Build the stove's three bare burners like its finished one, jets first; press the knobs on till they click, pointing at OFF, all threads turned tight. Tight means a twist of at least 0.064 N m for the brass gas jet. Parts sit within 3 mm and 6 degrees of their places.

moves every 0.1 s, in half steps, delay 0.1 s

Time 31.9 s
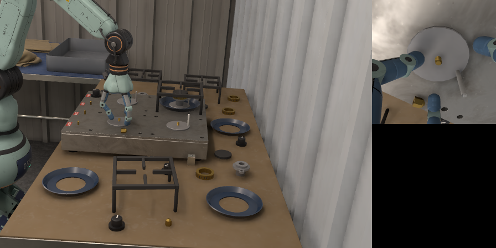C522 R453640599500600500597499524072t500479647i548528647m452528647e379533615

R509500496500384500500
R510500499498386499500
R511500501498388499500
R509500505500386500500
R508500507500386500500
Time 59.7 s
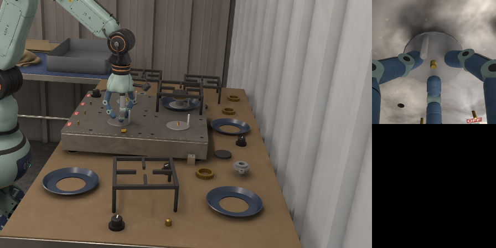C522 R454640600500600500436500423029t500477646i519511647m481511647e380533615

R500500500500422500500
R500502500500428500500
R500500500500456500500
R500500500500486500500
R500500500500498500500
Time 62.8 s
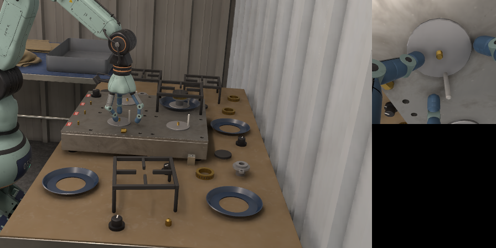C522 R456639599500600500565500576073t500479646i549528646m451528646e382534615

R508500527500488500500
R506500515500544500500
R504500497500588500500
R501500489500606500500
R500500488500608500500
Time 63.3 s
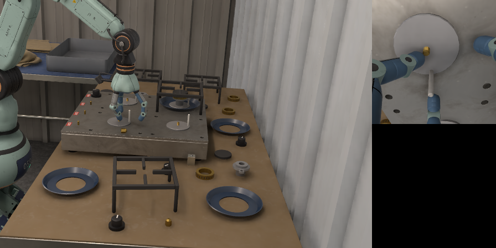C522 R458640602500600500571500571073t500479646i549528646m451528646e383534615

R498500492500608500500
R497500494500608500500
R497500494500608500500
R497500494500608500500t500499501
R497502494500608500500
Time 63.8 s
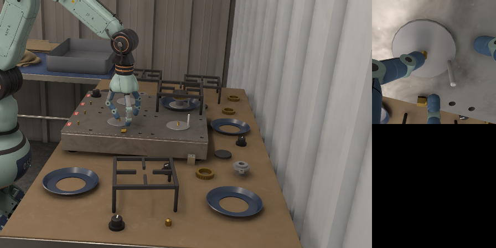C522 R457639599500600500597500475073t500479646i549528646m451528646e382534615

R496502495500610500500t500499501
R496502495500610500500t500500501
R497500494500608500500t500501500
R494500494499608502500
R491500495499608502500t500501499
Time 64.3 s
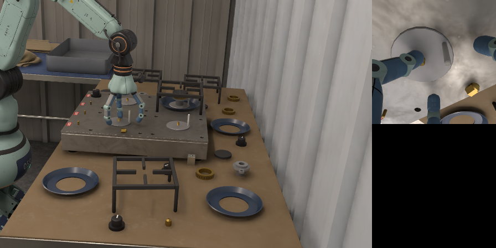C522 R456639598500600500528500404073t500478648i549528646m451528646e382534614

R491500495500608500500
R490500497500602500500
R494500499500562500500
R499500502500514500500
R507500516500472500500
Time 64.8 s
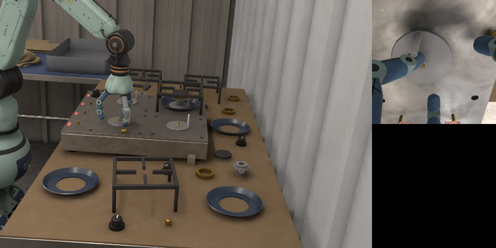C522 R454639597500600500443500418073t500479647i549528646m451528646e380534615

R514500528500440500500
R506502522500426500500
R494502506500430500500
R492500498500456500500
R497500498
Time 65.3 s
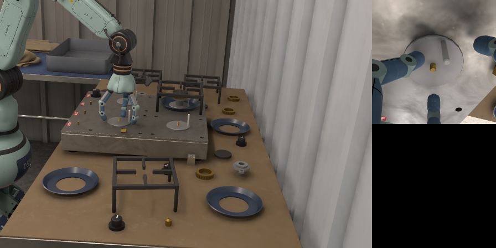C522 R455640601499600500490500401073t500479647i549528646m451528646e381534615

R500500500500498500500
hold
Rt500498500i492496500m508496500
Ri493496501m507496501
Ri494497501m506497501
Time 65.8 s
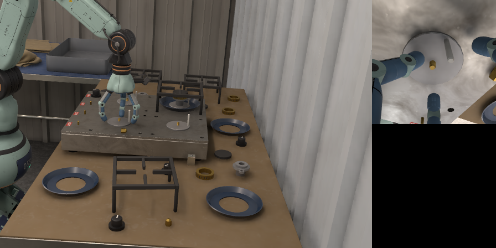C522 R454640601500600500496500400068t500478647i545526646m455526646e381534615

Ri495497501m505497501
Ri494497501m506497501
Ri494497501m506497501
Ri494497500m506497500
Ri494496500m506496500
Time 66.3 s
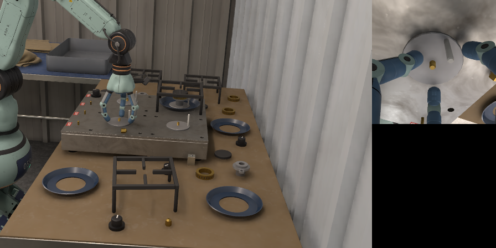C522 R454640601500600500496500400056t500477647i537521648m463521648e381534615

Ri494496500m506496500
Ri494496500m506496500
Ri494497500m506497500
Ri494497499m506497499
Ri494496499m506497499
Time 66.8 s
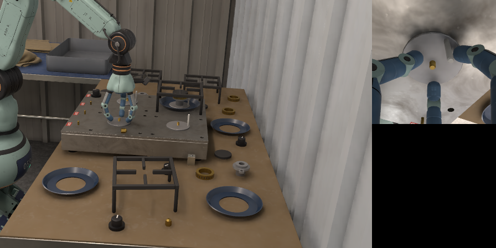C522 R454640601500600500496500400043t500477647i529517648m471516648e381534615

Rt500505500i493496499m507496499
hold
R501500503t500505500i495497500m505497500
Rt500505500i495497500m505497500
Rt500505500i495497500m505497500
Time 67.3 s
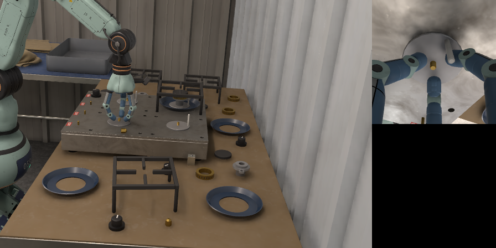C522 R454640601500600500496500400025t500483647i519511647m480511647e381534615

Rt500505500i495497500m505497500
Rt500505500i495497500m505497500
Rt500505500i495497500m505497500
Rt500505500i495497500m505497500
Rt500505500i495497500m505497500
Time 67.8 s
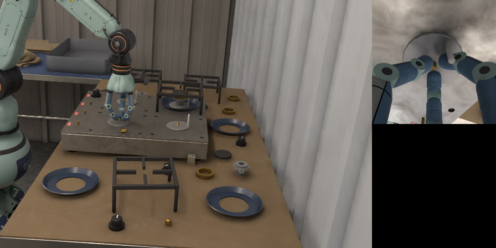C522 R455640601500600500496500400009t500491647i512507647m488507647e381534615

Rt500504499i495497499m501499499
Rt500501500i494497500
R501502498t500502499i498499499m504498498
Rt500507496i493495495m510494495
hold
Rm508495497
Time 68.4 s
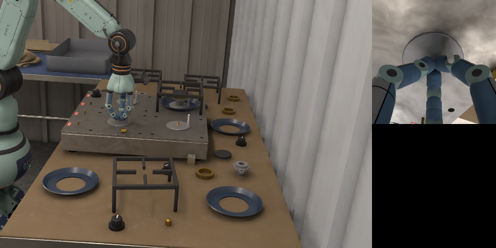C522 R454640601500600500496500400001t500494647i507504647m490506647e381534615

Rt500506497i494496496
Rm507496497
Rt500507497i492495496m508495496
Rt500508496i491494495m509495495
Rt500509496i490493494m510494494
R502504501501508498500t500510495i489493493m511493493
R502504501501516498500t500510494i489492492m512493492
R502504501500518500500t500511494i488491492m513492492
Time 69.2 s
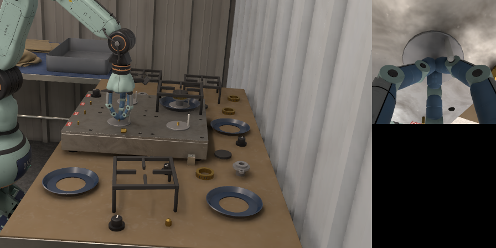C522 R454639601500600500494500400000t500495647i506505646m493505646e380533615

R502504501500518500500t500512493i487491490m514491491
R502504501500518500500i486490490m515490490
R502504501500518500500t500513492i485490489
R503504502500518500500t500514492i484489488m516489488
R503504502500518500500t500514491i483488487m517488487
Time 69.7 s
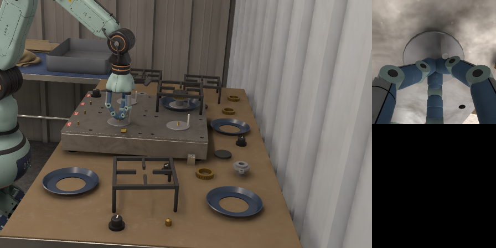C522 R454639601500600500477500403000t500496646i506505646m493506646e380533615

R503504502500520500500t500515491i482488487m518488487
R503504502500520500500t500516490i481487485m519487486
R503504502500518500500m520486485
R503504502501518498500t500517489i480486483m521486484
R503504502501518498500t500518489i479485483m521485483
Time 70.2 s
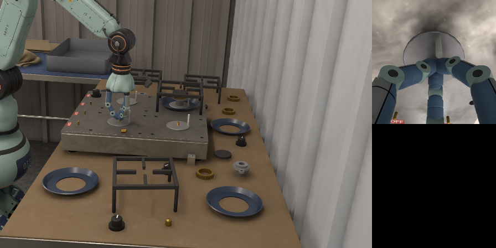C522 R454639601499600500460499408000t500496646i505505646m494506646e381534615

R503504502500520500500t500518488i478485482m522484482
R504504500500520500500t500519488i477484481m523484481
R504504500500518500500t500519487i476484480m524484480
R503504502500518500500t500520486i476483479m525483479
R503504502501518498500t500521486i475483478m525483478
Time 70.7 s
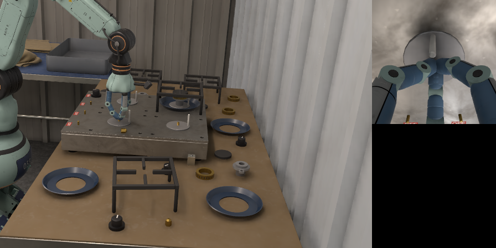C522 R454639601499600500445500417000t500497645i505506646m494506646e381534615

R504502500501518498500t500521485i474482477m526482477
R504502500498518499500t500522484i473482475m527481476
R504504500498520499500i472481475m528481475
R503504502500520500500t500523483i472481473m528481474
R504504500500518500500t500524483i471480473m529480473
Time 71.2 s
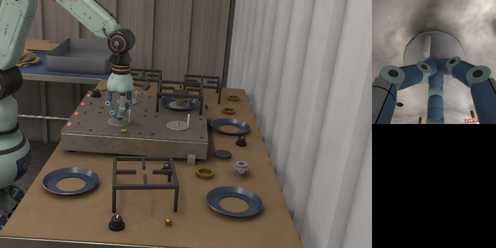C522 R454639601500600500431499427000t500497645i505506646m494506645e380533615

R504504500501518498500t500524482i470480471m530480472
R504504500501518498500t500525481i470480470m530480471
R506504501500518500500i469479469m531479470
Rt500526480i468479468m532479469
Rt500527479i468478467m532478468
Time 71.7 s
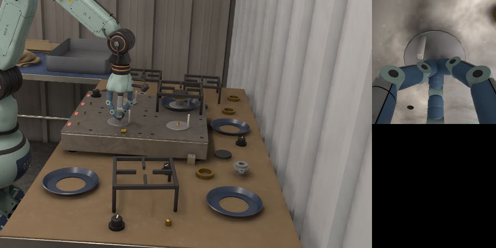C522 R454639601499600500420500440000t500498645i505506646m494506645e381534615

Ri467478466m533478467
Rm533478466
R502500501500500500500
hold
R503502499t500527478
hold
R500500500
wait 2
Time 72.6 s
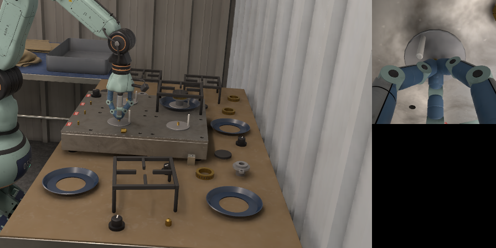C522 R454639601499600500419499441000t500498645i505506646m495506645e380533615

Rt500526478i468479466m532479467
Ri468480466m532480467
Rt500520482i473483472m527483473
Rt500503493i490493489m511493489
Rt500484500i510505500m491505500
Rt500479502i516510503m484509503
hold
Rt500492502i509505503m491505503
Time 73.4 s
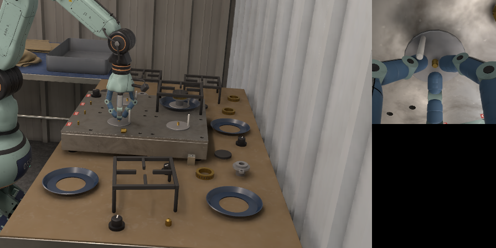C522 R454639601499600500419499441015t500483644i512509644m488508644e380533615

Ri503501501m497501501
Rt500501501
Ri500499500m500499500
Ri499499500m501499500
Rt500501500i499499500
Ri499499500
hold
Rm500499500
Rt500501501i500499500m501499500
hold
Rt500501500
R502502501501480498500
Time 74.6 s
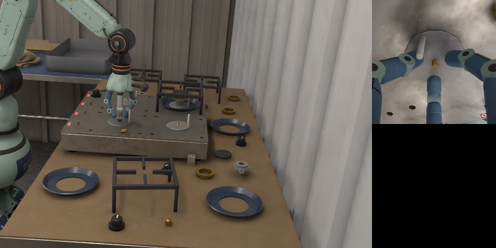C522 R454639601499600500419499441029t500478647i520511647m481511647e380533615

R504504500501446498500
R503502499500426500500
R502500501500422500500
R500500500500422500500
R500500500500424500500
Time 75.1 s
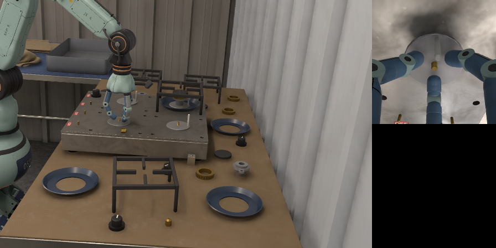C522 R455640601500600500463500407028t500478647i520511647m481511647e381534615

R500500500500442500500
R500500500501476498500
hold
R500500500500500500500
Rt500501500i498499500m501499500
Rt500505500i495497500m505497500
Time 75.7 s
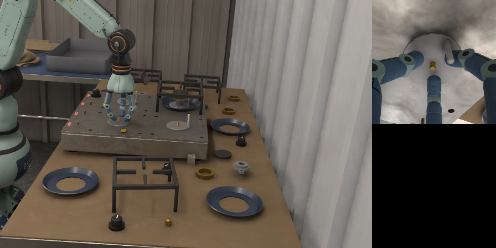C522 R455640601500600500496500400028t500478647i520511647m481511647e380534615

hold
Rt500505500i495497500m505497500
Rt500505500i495497500m505497500
Rt500505500i495497500m505497500
Rt500505500i495497500m505497500
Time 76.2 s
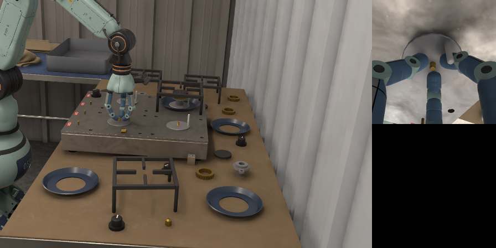C522 R455640601500600500496500400014t500485647i513508647m487508647e381534615

Rt500505500i495497499m501499499
Rt500505500i494497499
Rt500505500i495497500m500500499
Rt500501499i499499499m503498498
Rt500505496i494496495m509494495
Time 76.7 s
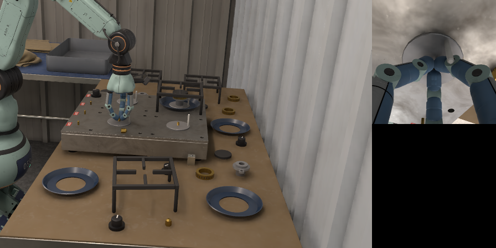C522 R455640601500600500496500400003t500492647i506504648m488507647e381534615

Rt500505497
Rt500505498i494496497m508495497
Ri494496497
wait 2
R502504501500504500500
R502504501500512500500t500505497i493495496m507496496
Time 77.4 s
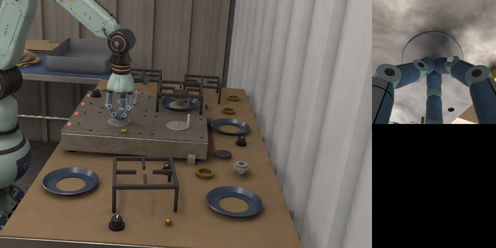C522 R454639601500600500496500400000t500493646i505504646m492505646e380533615

R502502501500518500500t500505498i494495497m506496497
R502502501500518500500i494495496
R502504501500518500500
R502504501500518500500
R502502501500520500500m506496497
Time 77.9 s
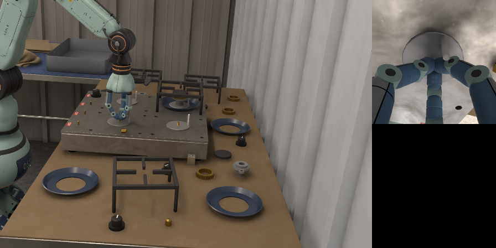C522 R454639601500600500482500402000t500494646i505504646m492505646e381534615

R502504501500520500500
R501504503501518498500
R501504503501518498500t500505497i493495495m507495496
R502504501500518500500t500506497i491494495m508494496
R503504502500518500500t500507496i490493494m509493495
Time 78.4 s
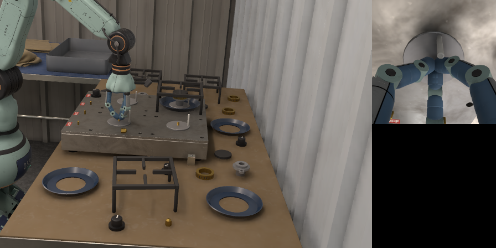C522 R454639601500600500465500406000t500494646i506504646m493506646e380533615

R503504502500520500500t500508496i489493493m510493494
R503504502500520500500t500508495i488492492m511492493
R503504502500518500500t500509495m512491493
R503504502500518500500t500510495i487491491m513490492
R503504502501518498500t500510494i486490490m514490491
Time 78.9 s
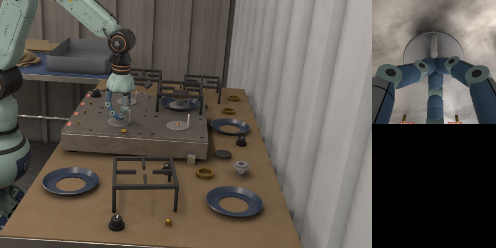C522 R454639601499600500449499414000t500495646i505505646m493506646e381534615

R503504502501520498500t500511494i484489489m514489490
R503504502500520500500t500512493i484489488m515489489
R503504502500518500500t500512492i483488487m516488488
R503502502500518500500t500513492i482488486m517488487
R503502502501518498500t500514492i481487486m518487487
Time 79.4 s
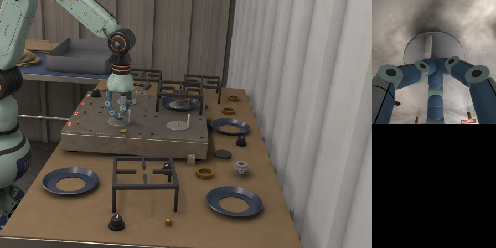C522 R454639601499600500435499424000t500495645i505505646m494506645e380534615

R504504500501518498500t500514491i480487485m519487486
R504504500500520500500t500515490i479486483m520486485
R504504500500520500500t500516490i478486483m521486484
R504504500498518499500t500516489i477485481m521485483
R504504500498514499500t500517489m522485482
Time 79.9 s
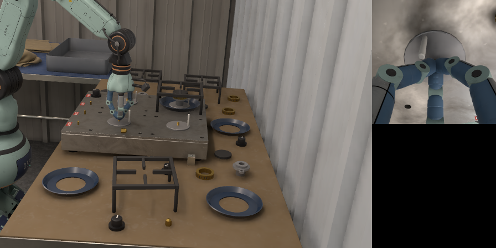C522 R454639601499600500423500437000t500496645i505505646m494506645e381534615

Rt500518488i476484479m523484481
Ri475484478m524484480
R506504501501500498500t500519487i474483477m525483479
Rt500520486m525483478
R502500501500500500500i473482476m526482477
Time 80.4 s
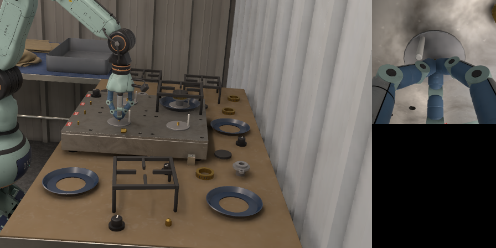C522 R454639601499600500419499442000t500496645i505505646m494506645e381534615

Rt500521485i472482474m527482476
Rt500522484i471481473m528482475
R503502499i470481472m528482474
Rt500523483i470481471m529481473
R500500500500500500500t500524482i469480470m530481472
Ri469480469m530481471
Rt500524481i468481468m530481470
Rt500524480i468481467m530480469
Rt500522481i470482468m528481470
Rt500510489i482489482m517487483
Rt500491499i503502497m496499497
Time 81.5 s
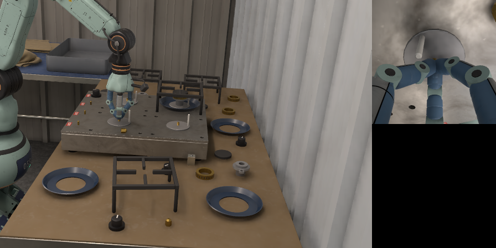C522 R454639601499600500419499441000t500496644i504504645m494504645e380533615

Rt500480503i516510503m484507503
Ri516512504m483508504
Ri512508504m488507504
Rt500497500i505502501m496503501
hold
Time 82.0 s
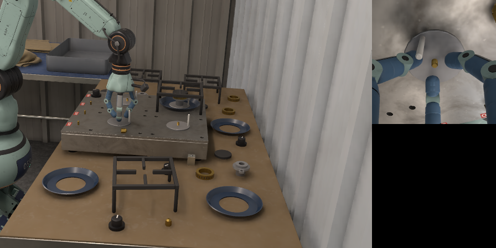C522 R454639601499600500419499441031t500476646i519513647m479510646e380533615

Rt500501500i500499500m501500500
Rt500501501m501500500
Ri499499500
Rt500501500m501500500
Rt500501500
Rt500501500i500499500m501500500
Rt500501500i499499500m501500500
Rt500501500
hold
R502500501500490500500
R504502500501460498500
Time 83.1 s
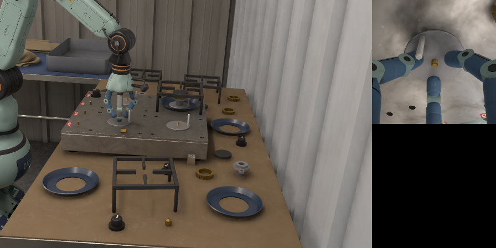C522 R454639601499600500419499441028t500478646i519511647m481511646e380533615

R504504500501432498500
R502502501500422500500
R500500500500422500500
R500500500500422500500
R500500500500432500500
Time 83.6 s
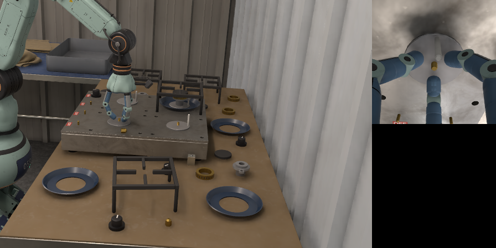C522 R455640601500600500465500406028t500478646i519511647m481511646e381534615

R499500502500462500500
hold
hold
Rt500501500i504502500m495503500
Ri513507500m487508501
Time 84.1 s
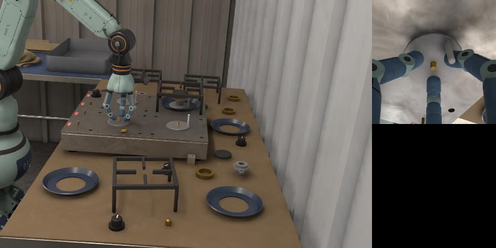C522 R455640601500600499496499400028t500478646i519511647m481511646e380534615

Ri515508501m485509502
Ri516509501m484509501
Ri516509500m485509500
Ri515509499m486508498
Ri511506499m490506499
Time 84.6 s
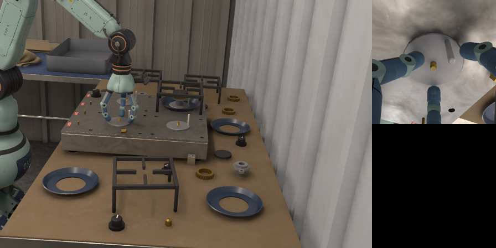C522 R455640601500600500496500400057t500479646i538522648m461522648e380534615

hold
hold
hold
hold
R497500501500456500500
R494498503500412500500
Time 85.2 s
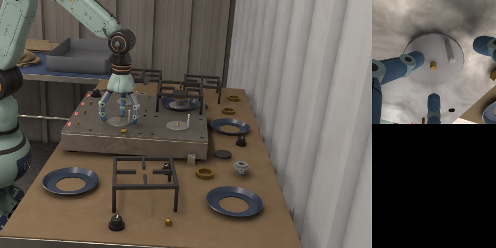C522 R455640601500600500496500400072t500479646i548528647m452528647e380534615

R493498501500400500500
R495500497500398500500
R497500494502396501500
R499500493502396501500
R502500492500400500500
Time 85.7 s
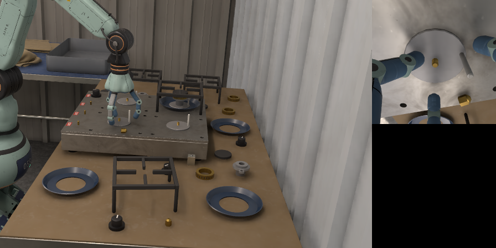C522 R453639601500600500577500436072t500479646i548528647m452528647e379533615

R503500490500398500500
R505500491500398500500
R507500495500396500500
R511500497500398500500
R510500499500398500500
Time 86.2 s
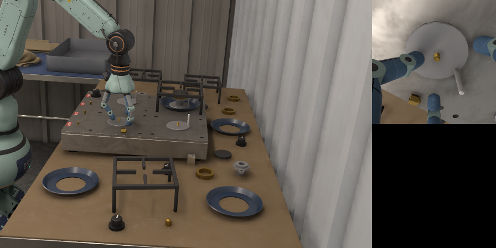C522 R454639599500600500596500528072t500479646i548528647m452528647e380533615

R511500501501398498500
R510500506501406498500
R510500519500442500500
R507500529500488500500
R505500516500542500500
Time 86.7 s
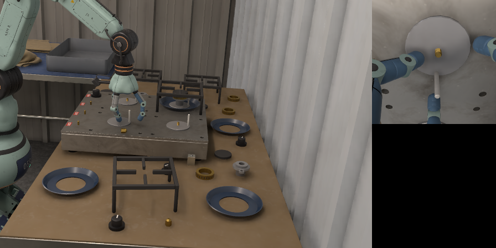C522 R457639600500600500544500590072t500479646i548528647m452528647e382534615

R504500497500586500500
R502500488500606500500
R500500488500608500500
R498500492500608500500
R497500494500608500500
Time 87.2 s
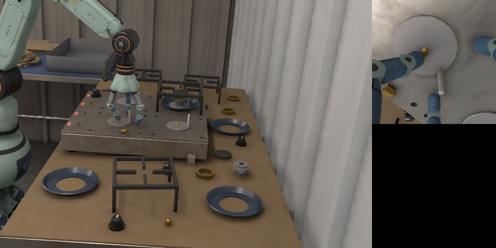C522 R458639601500600500593500536072t500479646i548528647m452528647e383534615

R497500494500608500500
R497502494500610500500t500501501
R496502495500608500500
R496502495500608500500
R497502494500608500500
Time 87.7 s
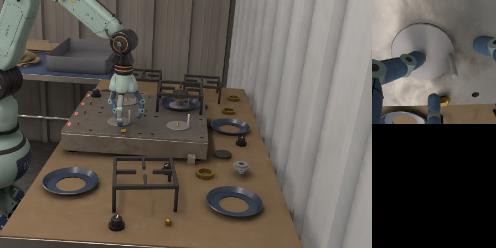C522 R457639599500600500578500438072t500479647i548528647m452528647e382534615

R497500494500608500500t500500499
R494500494500608500500
R491500495500610500500
R491500495500610500500
R490500497500600500500
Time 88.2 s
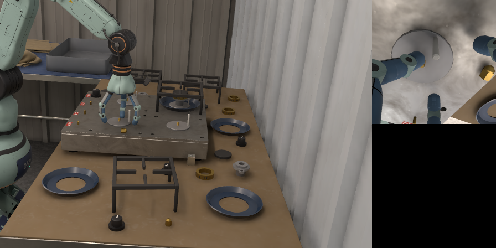C522 R455639598500600500487500401072t500479646i548528647m452528647e381534615

R494500499500562500500
R499500502500516500500
R507500516500472500500
R514500528500438500500
R506502522500426500500
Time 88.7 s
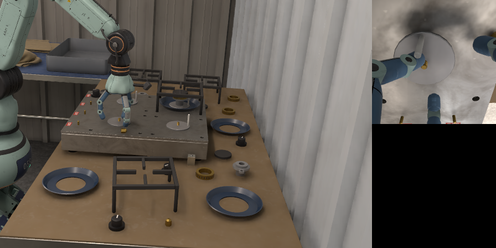C522 R455639598500600500451500413072t500479646i548528647m452528647e381534615

R494502506500430500500
R492500498500458500500
R497500498500486500500
hold
hold
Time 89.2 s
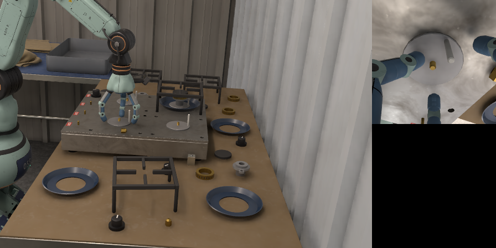C522 R455640601500600500496500400072t500479646i548528647m452528647e380533615

R500500500500514500500
R500500500500524500500
R500500500500518500500
hold
hold
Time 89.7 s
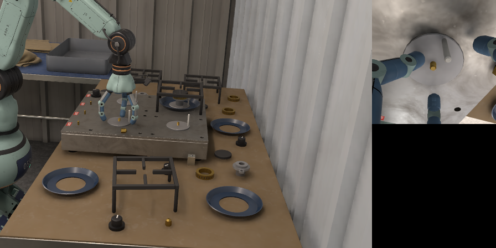C522 R455640601500600500485500401072t500479646i548528647m452528647e380533615

Rt500498500i491495500m509495500
Ri493496500m507496500
Ri493496500m507496500
Ri495497501m506497501
Ri495497501m505497501
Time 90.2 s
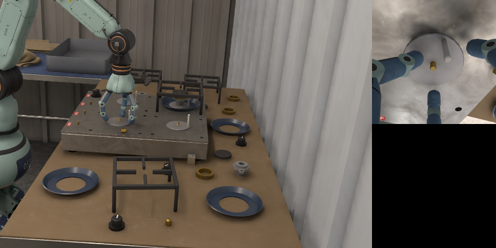C522 R455640601500600500484500401063t500478646i542524647m458524647e380533615

Ri495497500m505497500
Ri494497500m506496500
Ri494497500m506496500
Ri495497500m506497500
Ri495497500m506497500
